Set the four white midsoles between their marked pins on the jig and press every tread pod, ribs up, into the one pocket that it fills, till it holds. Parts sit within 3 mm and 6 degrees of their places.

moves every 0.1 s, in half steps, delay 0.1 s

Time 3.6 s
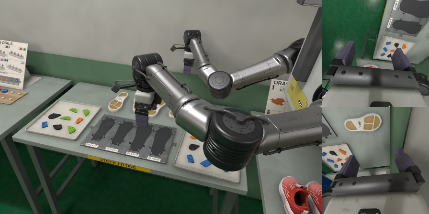C533 R544627544500600500525500597094e571613473 L493610406500600500525500597094e539573339

hold
R500496500 L500496500
R500490500e500490500 L500490500e500490500
R500478500e500478500 L500478500e500478500
R500466500e500466500 L500466500e500466500
R500458500e500458500 L500458500e500460500
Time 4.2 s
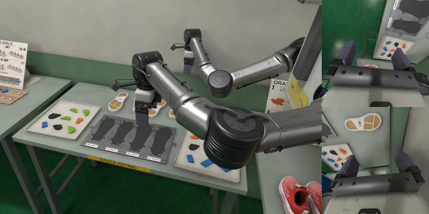C533 R545625544500600500525500597094e571611473 L493608406500600500525500597094e539571339

R500448500e498452501 L500448500e500452500
R500446500e498452501 L500446500e500452500
R498452501e498456501 L500452500e500454500
R500458500e500458500 L500458500e500458500
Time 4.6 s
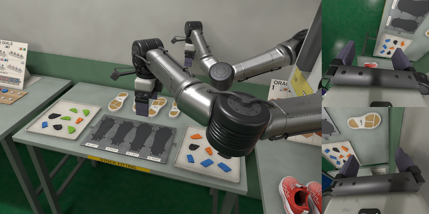C533 R545615544500600500525500597094e570602473 L493598406500600500525500597094e539562339

R500458500e500458500 L500458500e500458500
R500458500e500458500 L500458500e500458500
R500460500e500460500 L500460500e500460500
R500462500e502460499 L500462500e500460500
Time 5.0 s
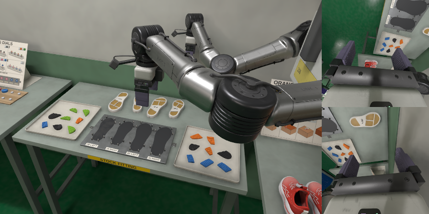C533 R544606544500600500525500597094e570593474 L493589406500600500525500597094e539553339

R500458500e502456499 L500458500e500458500
R500452500e500452500 L500452500e500452500
R500454500e500454500 L500454500e500452500
R500456500e500456500 L500456500e500454500
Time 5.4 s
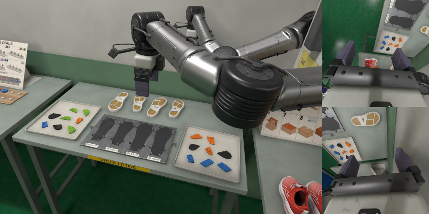C533 R545597544500600500525500597094e570584474 L493581406500600500525500597094e539544339

R500458500e500456500 L500458500e500458500
R500454500e500454500 L500454500e500456500
R499452498e500454500 L498452501e500454500
R500454500e500456500 L500454500e500454500
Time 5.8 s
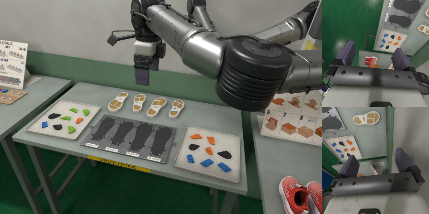C533 R545588544500600500525500597094e570575474 L493571406500600500525500597094e539535339

R500458500e500458500 L500458500e500456500
R500460500e500458500 L500458500e500458500
R500460500e500458500 L500458500e500458500
R500464500e502460499 L500464500e500462500
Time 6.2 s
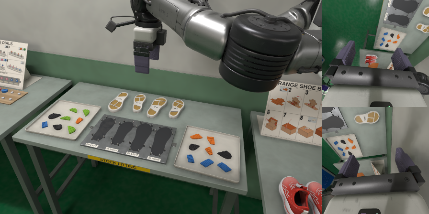C533 R544579544500600500525500597094e570566474 L493562406500600500525500597094e539526339

R500474500e503466498 L500476500e500466500
R500486500 L500486500
hold
hold
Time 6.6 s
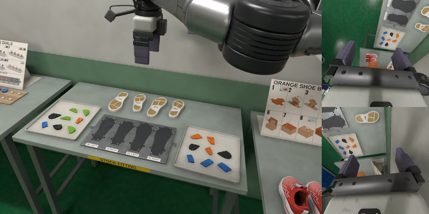C533 R544574544500600500525500597094e571559473 L492557406500600500525500597094e539519339

hold
hold
hold
R485500495 L507508496500498500500
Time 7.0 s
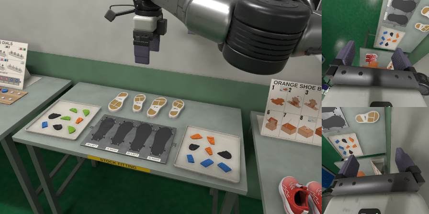C533 R544574544500600500525500597094e571559473 L493557406500600500525500597094e539520339

R465504487 L516518487
R432508473500498500500e499496498 L531536475500494500500
R404512460500496500500e498494501 L543550464500492500500
R387514445500496500500e496490501 L554562455500490500500
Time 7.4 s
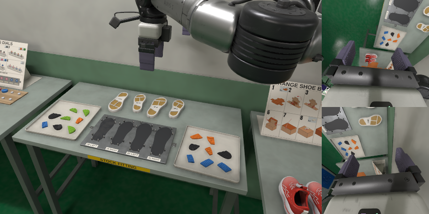C533 R535575540500600500524500597094e570558473 L497562402500600500522500598094e540521335

R381512432501496502500e492482498 L559568452500490500500
R385510415499496503500e493484497 L561570450500488500500
R395504402499494503500e495486496 L561568450500488500500
R408500388e497490495 L561570450501488497500
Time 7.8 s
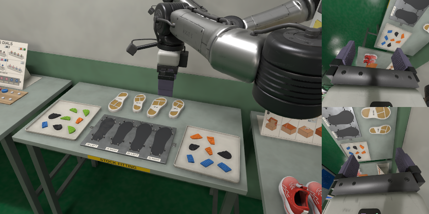C533 R512577526500600500522500598094e569556473 L509575393499600500514500599094e547528322

R420498378500496500500e497492495 L561572450501488497500
R434498371498496501500e501498490 L561570450500488500500
R447498365498494501500e501498487 L561570450500490500500
R460500359498494501500e504502488 L561570450500490500500
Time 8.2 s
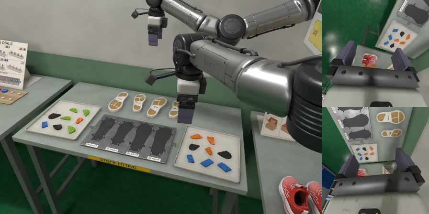C533 R496577501500600500519500598094e569554472 L522590383500600500506500600094e555533311

R470500357498494501500e503500486 L561568450500488500500
R482502356498496501500e505502485 L562570452500488500500
R492502352498496501500e502498482 L561570450500488500500
R504502354498496501500e503502483 L561570450500488500500
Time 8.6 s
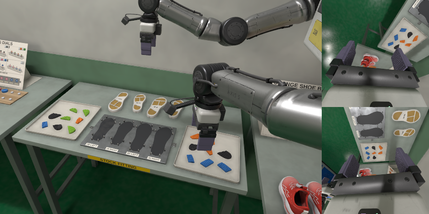C533 R491577472500600501515499599094e569553469 L534605373500600500498500600094e565536301

R518500359498494501500e505504482 L559566452500488500500
R533500383e511520483 L552558459502490499500
R543500409497496499500e516532492 L543548467500492500500
R547496426e507528522 L538544470500494500500
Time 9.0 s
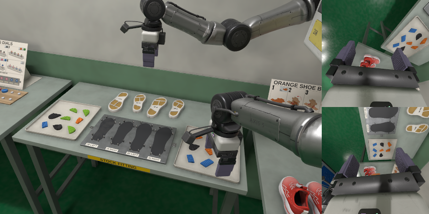C533 R495577446500600501512499599094e570555465 L545617363500600500490500599094e574538295

R550494441498496501500e495514565 L536538474500494500500
R556498461e491508585 L530534476
R562500474499498498500e496508577 L527532480500496500500
R563500475498498497500e500506558 L528532477499494498500
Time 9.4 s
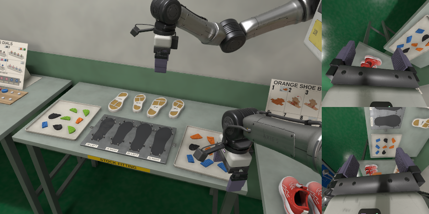C533 R505576436498600501511499599094e570559475 L552625358500600500487500599094e579539292

R572498479498496497500e502506558 L530536473499494498500
R599498495e507508584 L542548465500492500500
R629504514499496498500e514514605 L555564457500490500500
R643518528499494498500e521512616 L564570451500488500500
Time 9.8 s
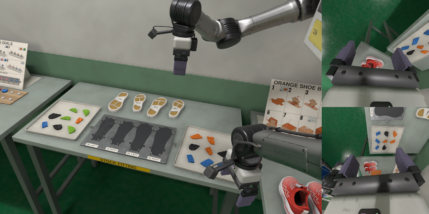C533 R522576433499600500509500600094e571560488 L559634352500600500481500598094e582540290

R641532532499494498500e523500612 L562570449500488500500
R632554526501494497500e521486601 L561568450500488500500
R622574515499494496500e516478578 L560568453500488500500
R610596500499494496500e511480553 L557564455500490500500
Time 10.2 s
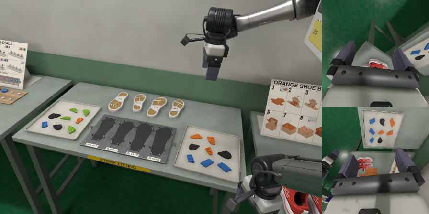C533 R549584438499600501505499600094e575560510 L572648342500600500473500596094e587542288

R596608490e516514525 L549554461500492500500
R584618483499496498500e526548502 L533538471500494500500
R577624478499494498500 L521524481500496500500
R566626480499494498500 L509510492
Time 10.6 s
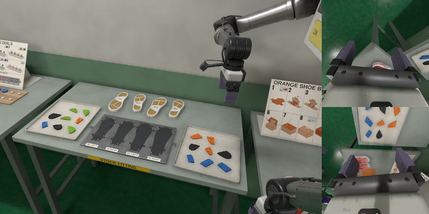C533 R568607436500600500502500600094e578563517 L581658335500600500468500595094e590546288

R558630483499494498500
R552634488
R547634491500496500500
R544636495498496501500
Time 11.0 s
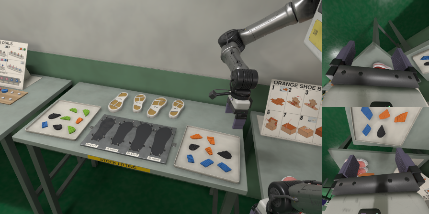C533 R579634433501600500499500600094e587578514 L582659334500600500467500595094e590546288

R539634498498494501500
R534628501
R527610501500496500500
R521580503
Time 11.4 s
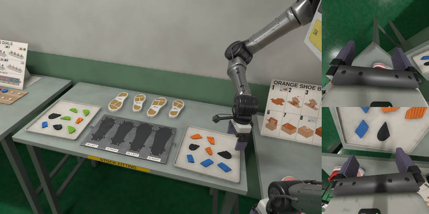C533 R587661432500600500496500600094e597590510 L582659334500600500467500595094e590546288

R511546502
R504518502
R500504500
hold
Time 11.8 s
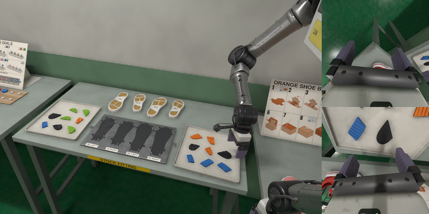C533 R589670433500600500495500600094e602594508 L582659334500600500467500595094e590546288

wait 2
Re517512501
R499500498e539526501
Re552534499
Re554534498
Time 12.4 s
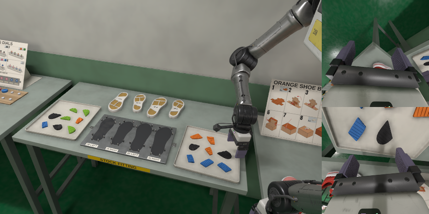C533 R589670433500600500495500600094e605597508 L582659334500600500467500595094e590546288

Re538524499
hold
hold
hold
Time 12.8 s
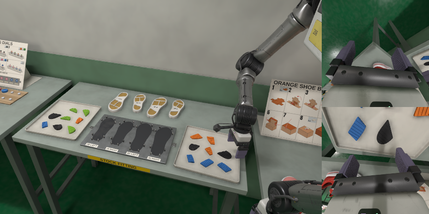C533 R589670433501600500495500600094e613602508 L582659334500600500467500595094e590546288

R500500500 B501500498
B503500494
B505500489
B508500482
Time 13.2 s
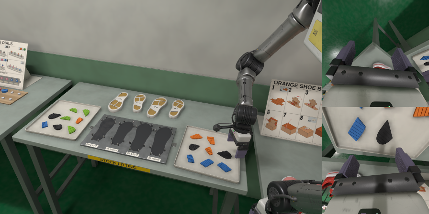C533 R589670433500600500496500600094e613602508 L581659334500600500468500595094e589546288

B512500476
B516500470
B519501464
B522502458
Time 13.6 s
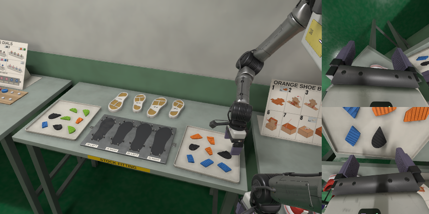C533 R585670438500600500502500600094e614602512 L571659340500600500474500597094e576546294

B525503453
B529504449
B533505443
B538507438
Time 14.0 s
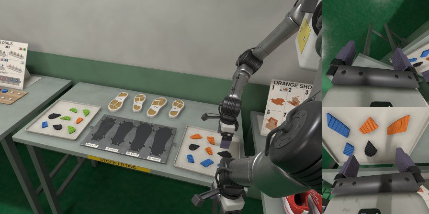C533 R578670448500600500515500599094e615602517 L551659353500600500487500599094e549546306

B542510433
B545513430
B548517426
B551521422
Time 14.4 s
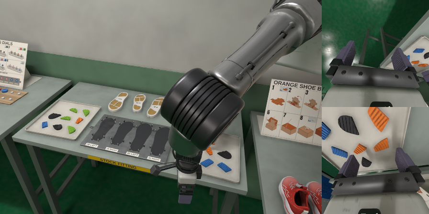C533 R566670463500600500533500594094e616602524 L522659375500600500505500600094e512546329

B554525419
B555530416
B556535414
B556539412
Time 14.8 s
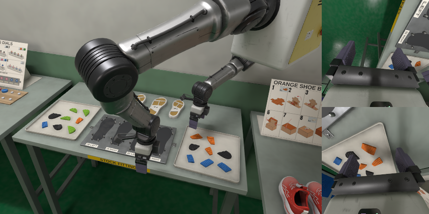C533 R551670481500600500553500584094e614602529 L488659405500600500528500596094e468546362

B555544411
B554549410
B552553409
B548557408
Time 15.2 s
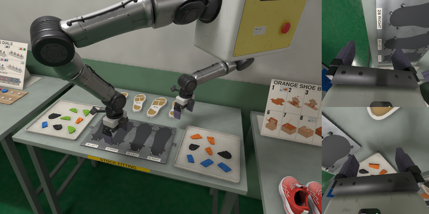C533 R536670498500600500573500568094e608602529 L455659440500600500551500586094e425546404

B543559409
B539561410
B535563410
B530563412
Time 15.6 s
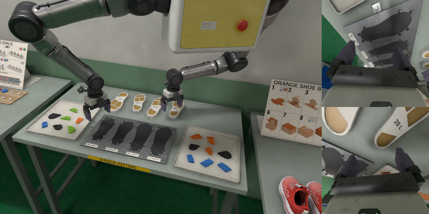C533 R521670513500600500588500547094e599602524 L429659477500600500572500570094e390546450

B525562414
B520560416
B515558418
B510555422
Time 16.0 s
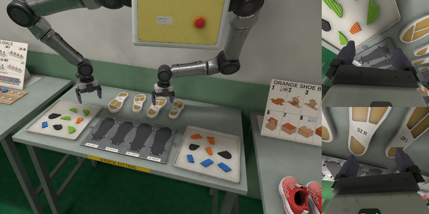C533 R509670523500600500597500524094e587602514 L411659511500600500587500550094e367546494

B507551426
B504548429
B501544433
B499540436
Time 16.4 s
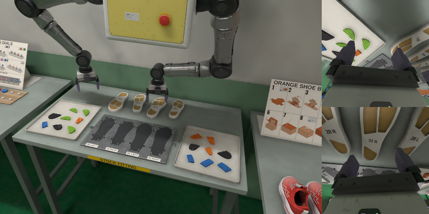C533 R502670528500600500600500503094e576602502 L403659538500600500595500530094e357546530

B498535441
B497531446
B496527452
B495523458
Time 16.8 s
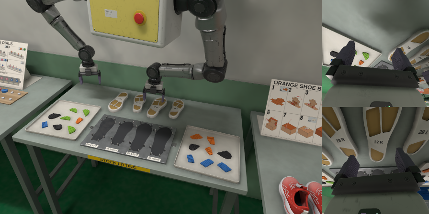C533 R498670529500600500599500486094e567602491 L402659556500600500599500514094e355546556

B495519463
B496515468
B497512474
B497509481
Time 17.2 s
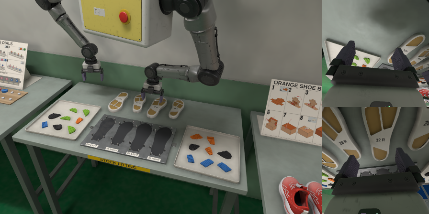C533 R496670528500600500597500475094e560602483 L404659565500600500600500503094e357546571

B498506487
B499503493
hold
hold
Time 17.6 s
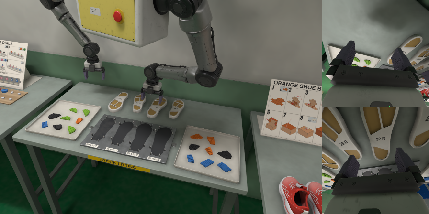C533 R495670528500600500596500471094e558602480 L405659569500600500600500498094e359546577

hold
hold
R512518497500504500500
R523536492500508500500
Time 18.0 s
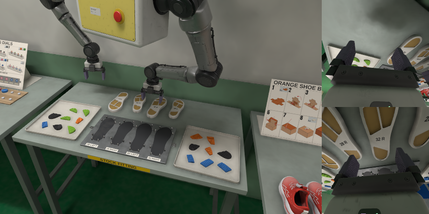C533 R496670528500600500596500471094e558602480 L405659569500600500600500498094e359546577

R523548492
R510548497
R502548501
R500546500
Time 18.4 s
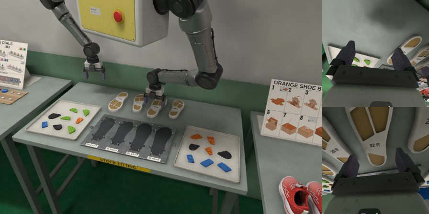C533 R499678527500600499595500467094e557603477 L405659568500600500600500498094e359546577

R500540500
R500532500500502500460
R500518500500502500460
R500508500500500500460
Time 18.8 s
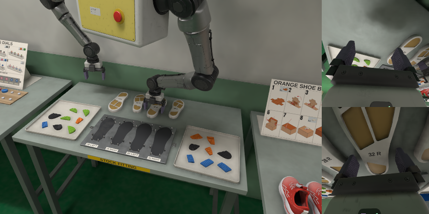C533 R499687527500600499594500467094e553605477 L405659569500600500600500498094e359546577

hold
R500502500502500501461
hold
R500500500500500500500
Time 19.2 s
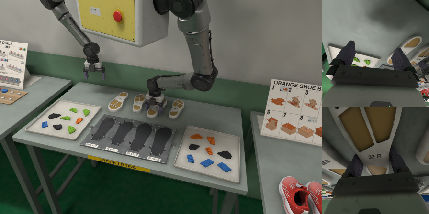C533 R499688527500600500594500467066e553605477 L405659569500600500600500498094e359546577

hold
hold
R501480498e514494505 L512502494
R501458496e525490504 L528506486
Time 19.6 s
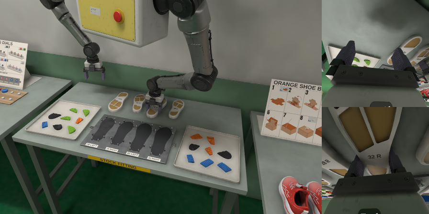C533 R499688527500600500594500467061e553605477 L405659569500600500600500498094e359546577

R504436485e536486492 L556512475
R505430466500498500500e542488477 L579516464500502500500
R509442432e547492457 L597520453
R511462398498496499500 L605522449500502500500
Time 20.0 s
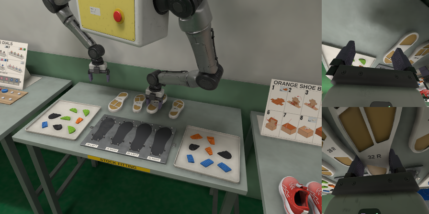C533 R499677524499600500595501467061e559603475 L415661564500600500600500498094e364553579

R512480374498494499500 L608522448
R513492362500494500500 L608522448500502500500
R514498361500496500500e539490407 L607522450e588574503
R514502361500494500500e534484411 L607522450500502500500e594572501
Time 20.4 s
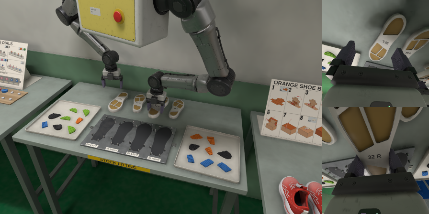C533 R502671500500600500596500471061e569602459 L437666554500600500600500497094e378569581

R513504362500494500500e530482410 L609522451e598570493
R513508362500494500500e524480408 L607522450500502500500e596566484
R511514368e518480416 L601522451e593558479
R512518384500496500500 L591520458e584548478
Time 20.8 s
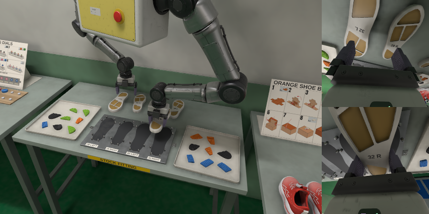C533 R504672472500600500597500474061e575598441 L459670544500600500600500496094e398583579

R508518416 L564514471e562534481
R505516446497498500500 L540508483e538520489
R501510478 L518504493
R501504496500498500500
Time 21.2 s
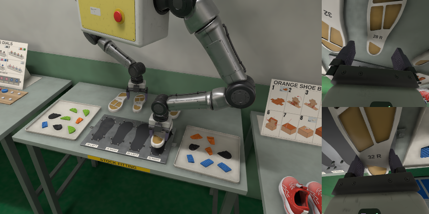C533 R506675453500600500597500476061e577595430 L473674537500600500600500495094e411591576

R500500500 L500500500
hold
R500502500 L498504499
R500516500 L497522498500502500500
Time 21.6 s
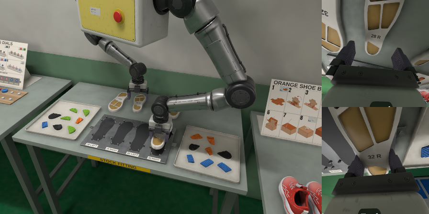C533 R506676452500600500597500477061e577595429 L474674536500600500600500495094e412592575

R500530500 L494540498
R498532499 L494550498
R499526502 L497548498
R500522500 L498540499e511512486
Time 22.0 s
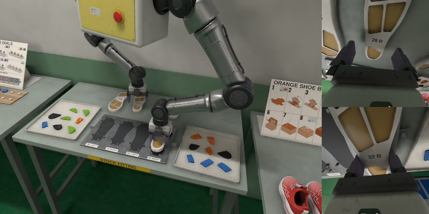C533 R506681452500600500597500477061e575597430 L473681536500600500600500495094e413594573

R502518501 L500532500501500498460e510508490
R500514500 L500520500501500498460
R500510500500500500512 L500510500500500500460
R500506500
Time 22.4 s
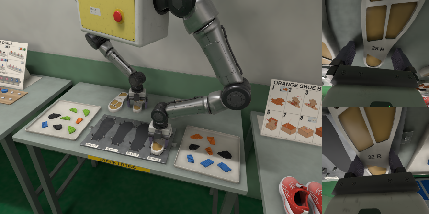C533 R506685452500600500597500477061e573598430 L473688536500600500600500494094e415596570

R500504503
L500500500500500500460
R500502500 L500500500500500500461
hold
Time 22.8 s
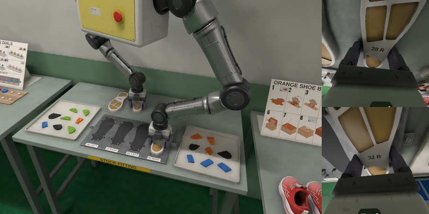C533 R506686453500600500597500477073e573598430 L473688536500600500600500494068e415596570

hold
hold
hold
R500480500 L500480500
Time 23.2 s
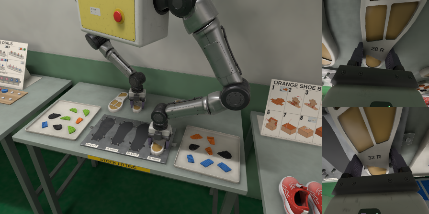C533 R506686453500600500597500477073e573598430 L473688536500600500600500494054e415596570

R502460501 L500458497
R506446505500502500500e524482495 L495438486
R513446512e527480500 L492430467500502500500
R529452524500504500500e533474502 L483442435500504500500e492500497
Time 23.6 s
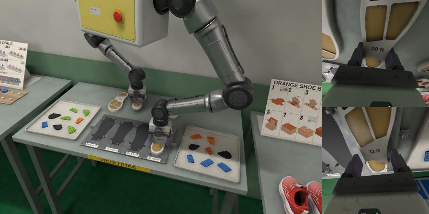C533 R507679453500600500597500477073e576596429 L473680535500600500600500494054e412594572

R542458534500506500500e536470505 L479462404500508500500e500518477
R553464542500506500500e540468507 L474480381500510500500e505536454
R557468545500506500500e540468510 L471490371500510500500e507544440
R559472549500508500500e539466511 L468496366500508500500e510546430
